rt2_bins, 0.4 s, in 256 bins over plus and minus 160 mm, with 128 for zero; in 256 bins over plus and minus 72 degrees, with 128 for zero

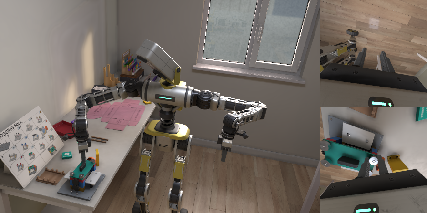R 431 -366 115, 0 0 -100, -85 -53 0, 23. L 330 369 229, 0 -2 -100, 100 0 0, 40. Base. Camera 1564 289 1072, -88 -19 -44, -24 97 6

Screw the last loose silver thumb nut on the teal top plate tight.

0 128 128 129 129 128 49 226 128 128 128 128 128 128 162 128 128 128
